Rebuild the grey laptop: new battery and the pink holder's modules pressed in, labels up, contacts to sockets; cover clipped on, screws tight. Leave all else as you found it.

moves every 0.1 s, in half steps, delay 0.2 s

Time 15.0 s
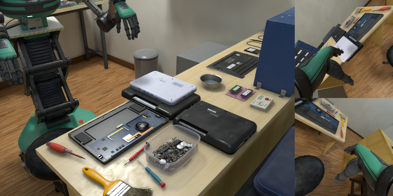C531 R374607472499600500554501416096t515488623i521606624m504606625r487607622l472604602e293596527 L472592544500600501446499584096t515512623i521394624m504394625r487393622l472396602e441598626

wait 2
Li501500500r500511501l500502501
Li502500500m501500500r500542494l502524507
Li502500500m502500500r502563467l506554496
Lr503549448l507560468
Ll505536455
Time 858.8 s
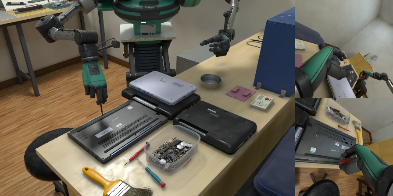C531 R454624454489599513534516407009t515533624i524559625m506556625r490543556l478542551e394580533 L558594509410500456456500590042t515482624i523425626m506425625r490460566l479461560e615562624

R496504502500582500500
R497504503500574500500
R499504502502562501500
R499504502502542501500
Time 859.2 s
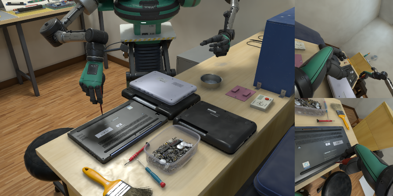C531 R453624454498599517479516403009t515533624i524559625m506556625r490543556l478542551e399585530 L558594509410500456456500590042t515482624i523425626m506425625r490460566l479461560e615562624

R500504500502520501500t503516494i497490496
hold
hold
hold
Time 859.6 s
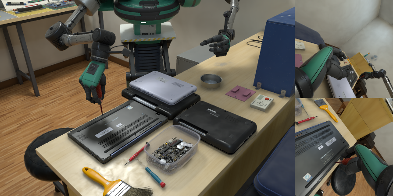C531 R453624454504599517450516415009t515533624i524559625m506556625r490543556l478542551e404587527 L558594509410500456456500590042t515482624i523425626m506425625r490460566l479461560e615562624

R499496502
R499490502500492500500
R501490498500454500500
R503494500500412500500
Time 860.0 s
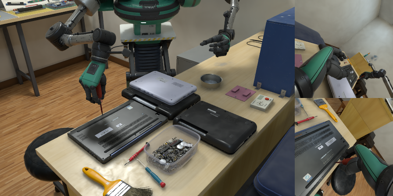C531 R453624455503598517450516415010t516533624i523559625m506556625r490543556l478542551e404587527 L558595509410500456456500590042t515482624i523425626m506425625r490460566l479461560e615562624

R504498501500390500500e447466527
R506498502500386500500
R504498501500386500500
R504500501498386499500
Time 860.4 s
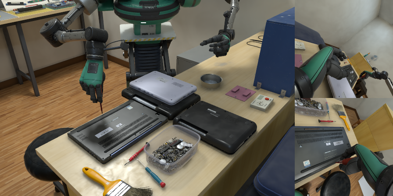C531 R454623454494598517500517401010t516533624i523559625m506556625r490543556l478542551e397583531 L558594509410500456456500590042t515482624i523425626m506425625r490460566l479461560e615562624

R504498501500386497500t501516495
R502498501500386497500
R503498503498384499500
R503498503498384499500
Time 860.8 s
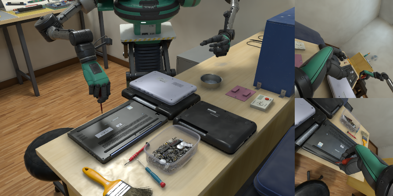C531 R454623455483598508572518433010t516533624i523559625m506556625r490543556l478542551e393579532 L558595508410500456456500590042t515482624i523425626m506425625r490460566l479461560e615562624

R503498503501386498500
R500498503500386500500
R499500504500386500500
R497500503500386500500
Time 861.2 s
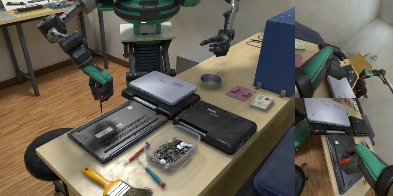C531 R455623454484598493598517508010t515533624i523559625m506556625r490543556l478542551e399578525 L558594508410500456456500590042t515482624i523425626m506425625r490460566l479461560e615562624

R499500502502386501500
R499500502500394503500e545470460
R499500502500432503500
hold
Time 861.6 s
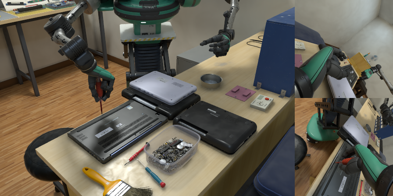C531 R455623455496598483560516578010t515533624i523559625m506556625r490543556l478542551e410576515 L558594508410500456456500590042t515482624i523425626m506425625r490460566l479461560e615562624

R499500502502496501500
hold
hold
R500504500
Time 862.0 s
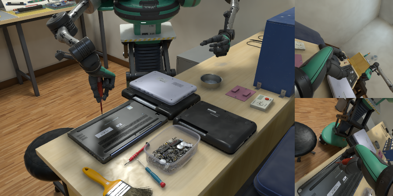C531 R455623455500598483534516593010t515533624i523559625m506556625r490543556l478542551e414573512 L558594508410500456456500590042t515482624i523425626m506425625r490460566l479461560e615562624

R500506500
R500506500
hold
hold
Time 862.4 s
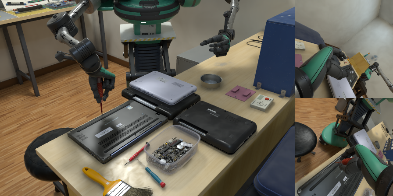C531 R455624455500599483534516593010t515533624i523559625m506556625r490543556l478542551e414573512 L558595508410500456456500590042t515482624i523425626m506425625r490460566l479461560e615562624

hold
R499500502
hold
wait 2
R500500500500508500500
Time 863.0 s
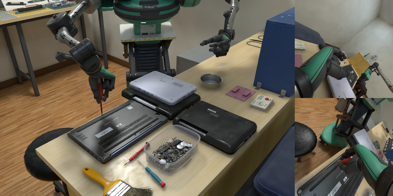C531 R455624455500599483534516593010t515533624i523559625m506556625r490543556l478542551e414573512 L558595508410500456456500590042t515482624i523425626m506425625r490460566l479461560e615562624

R500502500500520500500
R501504498500534500500
R501504498500546500500
R501504498498560499500
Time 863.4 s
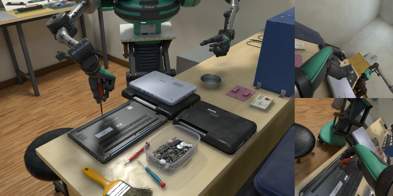C531 R455624455498599483543516589010t515533624i523559625m506556625r490543556l478542551e413573513 L558594509410500456456500590042t515482624i523425626m506425625r490460566l479461560e615562624

R501504498498576499500
R501504498501584498500
R500504500501582498500
R500504500500572500500
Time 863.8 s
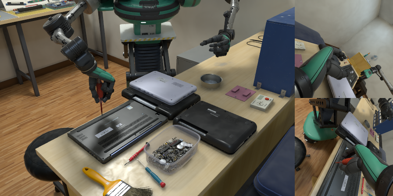C531 R455624455490598485579517559010t515533624i523559625m506556625r490543556l478542551e408576517 L558595509410500456456500590042t515482624i523425626m506425625r490460566l479461560e615562624

R500506500500560500500
R500504500501542498500
R499504502501520498500
hold
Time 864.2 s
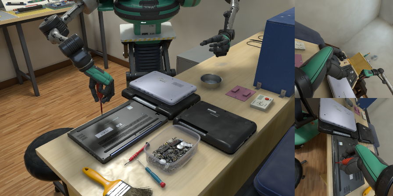C531 R455624455484598491597517516010t515533624i523559625m506556625r490543556l478542551e401578523 L558594509410500456456500590042t515482624i523425626m506425625r490460566l479461560e615562624

hold
R500504500500502500500
R500506500500514500500
R500504497500528500500
R500504497502542501500t501516495i499491497
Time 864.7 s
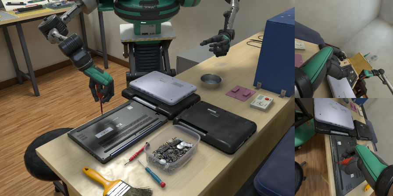C531 R455624455484598492598516510010t515533624i523559625m506556625r490543556l478542551e400579525 L558595509410500456456500590042t515482624i523425626m506425625r490460566l479461560e615562624

R498504496502554501500
R498504496500568500500
R497504497500578500500
R498504499500582500500
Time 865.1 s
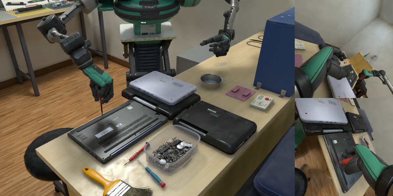C531 R455624454482598497597517482010t515533624i524559625m506556625r490543556l478542551e397579528 L558594509410500456456500590042t515482624i523425626m506425625r490460566l479461560e615562624

R500506497500578500500
R500504497498566499500
R498504499500552500500
R498504499500532500500
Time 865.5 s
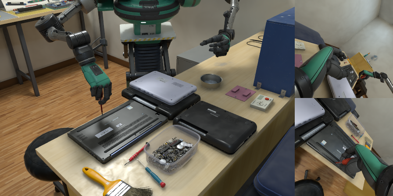C531 R454624454483598507572517433010t515533624i524558625m506556625r490543556l478542551e394579532 L558594509410500456456500590042t515482624i523425626m506425625r490460566l479461560e615562624

hold
hold
hold
R500506500500506500500
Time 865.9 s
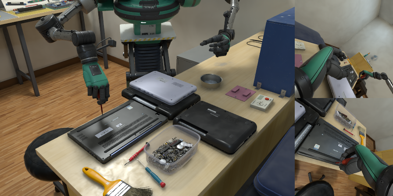C531 R454624454486598511553517417010t515533624i524558625m506556625r490543556l478542551e393580532 L558594509410500456456500590042t515482624i523425626m506425625r490460566l479461560e615562624

R500506500500520500500
R497504500500536500500
R497504500500548500500
R497506500500560500500
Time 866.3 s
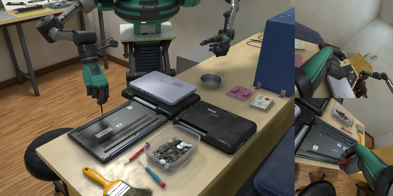C531 R454624454487598512545517412010t515533624i524558625m506556625r490543556l478542551e394580532 L558594509410500456456500590042t515482624i523425626m506425625r490460566l479461560e615562624

R497506500502574501500
R497504500502582501500
R497504500500582500500
R497504500500574500500
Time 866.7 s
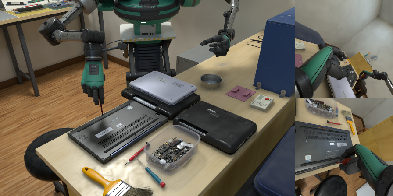C531 R454624454494598517501517401010t515533624i524558625m506556625r490543556l478542551e396583531 L558594509410500456456500590042t515482624i523425626m506425625r490460566l479461560e615562624

R497504500500560500500
R499504502502542501500
R500504500502520501500
hold
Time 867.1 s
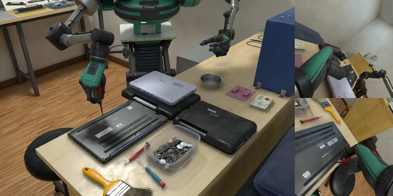C531 R453624454503598517455517412010t515533624i524558625m506556625r490543556l478542551e403587528 L558594509410500456456500590042t515482624i523425626m506425625r490460566l479461560e615562624

hold
R499496502
R500490500500492500500
R503490500500454500500
R504494501500412500500
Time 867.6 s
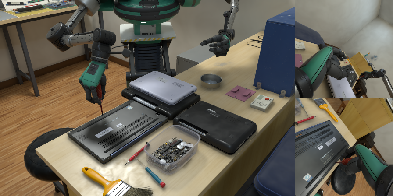C531 R453624454503598518450517415010t515533624i524559625m506556625r490543556l478542551e405588527 L558594509410500456456500590042t515482624i523425626m506425625r490460566l479461560e615562624

R503498503500390500500
R504498501498386499500e454466522
R504498501498386499500
R504496501500386497500t503516495m500496498
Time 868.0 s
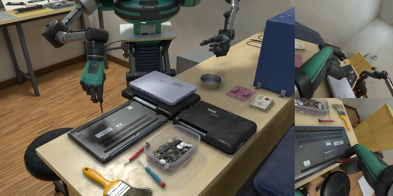C531 R454623454493598518499518402010t515533624i524559625m506556625r490543556l478542551e398584531 L558594509410500456456500590042t515482624i523425626m506425625r490460566l479461560e615562624

R503498503500386497500
R503498503500386497500
R503498503498386499500
R503498503500384500500
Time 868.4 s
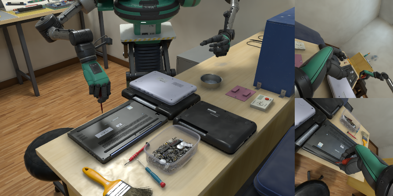C531 R454623455483598508572518433010t515533624i524559625m506556625r490543556l478542551e394579532 L558595508410500456456500590042t515482624i523425626m506425625r490460566l479461560e615562624

R502498504500386500500
R500498503501386498500
R500500503503386500500
R500500503502386501500
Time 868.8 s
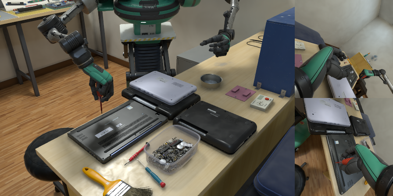C531 R455623455483598493598518508010t516533624i524559625m506556625r490543556l478542551e400579525 L558595508410500456456500590042t515482624i523425626m506425625r490460566l479461560e615562624

R499500504500386503500
R497500503500394503500e540464460
R499500502502432501500
R497498500502474501500
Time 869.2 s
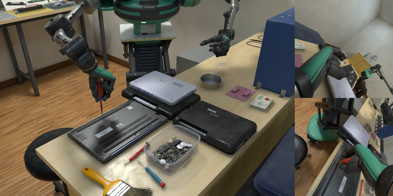C531 R455623455494598483560517578010t516533624i524559625m506556625r490543556l478542551e411576515 L558595508410500456456500590042t515482624i523425626m506425625r490460566l479461560e615562624

hold
hold
R500504500
R501506498
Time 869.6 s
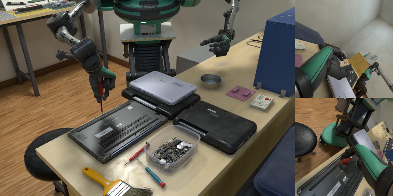C531 R455623455499598483534517593010t516533624i524559625m506556625r490543556l478542551e414572512 L558594508410500456456500590042t515482624i523425626m506425625r490460566l479461560e615562624

R501506498
hold
hold
R497500500
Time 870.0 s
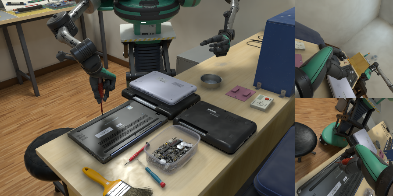C531 R455624455499599483534517593010t516533624i524559625m506556625r490543556l478542551e414572512 L558595508410500456456500590042t515482624i523425626m506425625r490460566l479461560e615562624

hold
hold
hold
R500500500500508500500
R500502500500520500500
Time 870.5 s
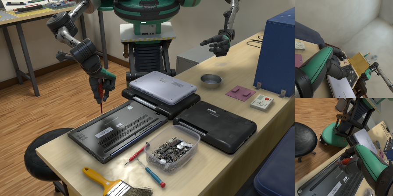C531 R455624455499598483534517593010t516533624i524559625m506556625r490543556l478542551e414572512 L558595508410500456456500590042t515482624i523425626m506425625r490460566l479461560e615562624

R500504500500534500500
R501504498500546500500
R501504498500560500500
R501504498500576500500
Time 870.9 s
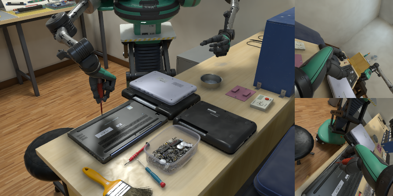C531 R455624455496598483550517585009t516533624i524559625m506556625r490543556l478542551e413573513 L558594509410500456456500590042t515482624i523425626m506425625r490460566l479461560e615562624

R500504497500584500500
R498506499501582498500
R498506499501572498500
R497504500500560500500
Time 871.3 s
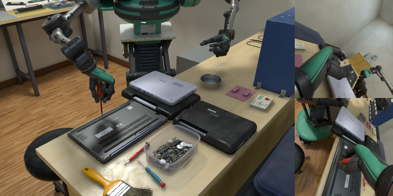C531 R455624454487598488587517547010t516533624i524559625m506556625r490543556l478542551e406576518 L558595509410500456456500590042t515482624i523425626m506425625r490460566l479461560e615562624

R499504502500542500500
hold
hold
hold
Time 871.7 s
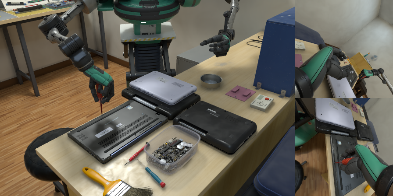C531 R455624454484598493598517512010t516533624i524559625m506556625r490543556l478542551e400578524 L558595509410500456456500590042t515482624i523425626m506425625r490460566l479461560e615562624

R500504500500508500500
R500506500500522500500
R500506497500536500500
R500504497503548500500
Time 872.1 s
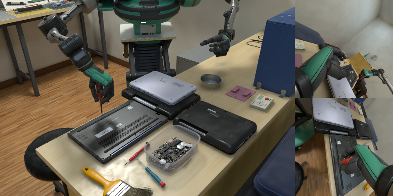C531 R455624454483598493598517507010t516533624i524559625m506556625r490543556l478542551e400578524 L558595509410500456456500590042t515482624i523425626m506425625r490460566l479461560e615562624

R500506497503560500500
R498506496500574500500
R497506497500580500500
R497506497500582500500
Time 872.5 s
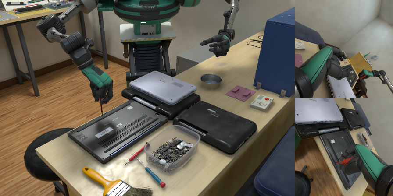C531 R455624454482598501594517470009t516533624i524559625m506556624r490543556l478542551e397578527 L558594509410500456456500590042t515482624i523425626m506425625r490460566l479461560e615562624

R498504499500574500500
R498504499500560500500
R498504499500542500500
hold
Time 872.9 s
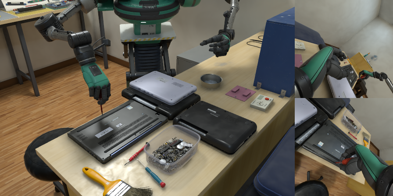C531 R454624454485598510564517425010t516533624i524559625m506556625r490543556l478542551e393578531 L558594509410500456456500590042t515482624i523425626m506425625r490460566l479461560e615562624

hold
R500506500500500500500
hold
R499504502500508500500t501516494m500497499
R499504502500520500500
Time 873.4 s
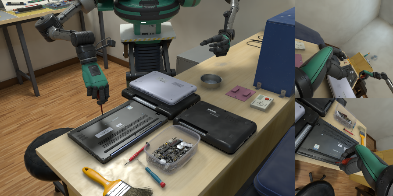C531 R454624453487598512553517417010t516533624i524558625m506556624r490543556l478542551e393579532 L558594509410500456456500590042t515482624i523425626m506425625r490460566l479461560e615562624

R497506500500534500500
R497506500502546501500
R496506502502562501500
R496506502500574500500
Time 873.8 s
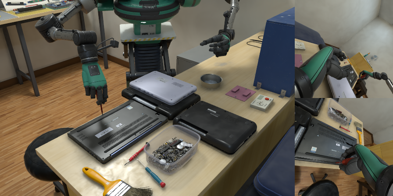C531 R454624454489598514538517409010t515533624i524558625m506556625r490543556l478542551e393580532 L558594509410500456456500590042t515482624i523425626m506425625r490460566l479461560e615562624

R496504502500582500500
R495506503502582501500
R497506503502574501500
R497506503502562501500
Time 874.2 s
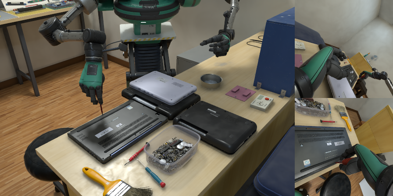C531 R453624454498598518486517402010t515533624i524559625m506556625r490543556l478542551e397583531 L558594509410500456456500590042t515482624i523425626m506425625r490460566l479461560e615562624

R499504502502542501500
R499504502502520501500
hold
hold
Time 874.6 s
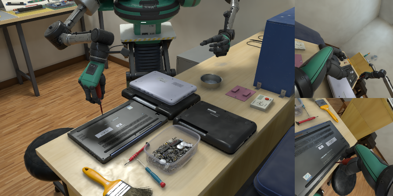C531 R453624454505598517451517415010t515533624i524559625m506556625r490543556l478542551e403587528 L558594509410500456456500590042t515482624i523425626m506425625r490460566l479461560e615562624

R500496500
R502490501500492500500
R503490500499454502500
R503494500500412503500
R504498501502390501500
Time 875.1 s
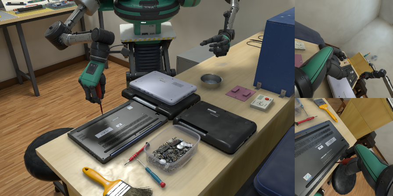C531 R453624454505598517451518414010t515533624i524559625m506556625r490543556l478542551e403586527 L558595508410500456456500590042t515482624i523425626m506425625r490460566l479461560e615562624

R504498501500386500500
R506500499498386499500e469470513
R506500499500386497500
R504498501500386497500
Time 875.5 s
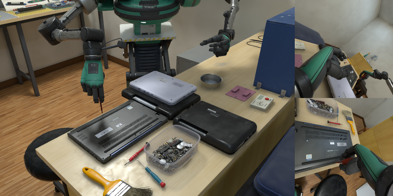C531 R454623454491598517519518404010t515533624i524559625m506556625r490543556l478542551e395582531 L558594509410500456456500590042t515482624i523425626m506425625r490460566l479461560e615562624

R503498503498384499500
R505498504498384499500
R503498503500386500500
R502498504501386498500
